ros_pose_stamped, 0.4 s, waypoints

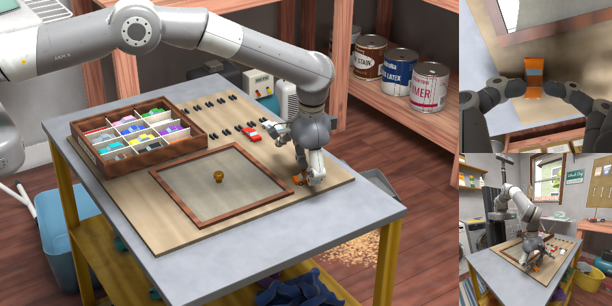R 776 -252 34, 2 7 -100, 28 96 8, 22, tips 0 -24 158, 30 125 157, 0 21 160, -30 123 159. Base. Camera -33 -1313 914, 42 74 -52, 86 -51 -4
pose: {position: {x: 0.7757, y: -0.2519, z: 0.0344}, orientation: {x: 0.141, y: 0.989, z: 0.038, w: 0.005}}
gripper: {position: 0.0221}
thumb: {thumb_x: 0.0000, thumb_y: -0.0240, thumb_z: 0.1582}
index: {index_x: 0.0303, index_y: 0.1247, index_z: 0.1571}
middle: {middle_x: 0.0000, middle_y: 0.0214, middle_z: 0.1601}
ring: {ring_x: -0.0303, ring_y: 0.1230, ring_z: 0.1586}
base: {forward: 0.0000, left: 0.0000, turn_left: 0.000}

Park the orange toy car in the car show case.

pose: {position: {x: 0.7753, y: -0.2520, z: 0.0344}, orientation: {x: 0.141, y: 0.989, z: 0.037, w: 0.005}}
gripper: {position: 0.0075}
thumb: {thumb_x: 0.0000, thumb_y: -0.0179, thumb_z: 0.1582}
middle: {middle_x: 0.0000, middle_y: 0.0127, middle_z: 0.1602}
ring: {ring_x: -0.0303, ring_y: 0.1246, ring_z: 0.1571}
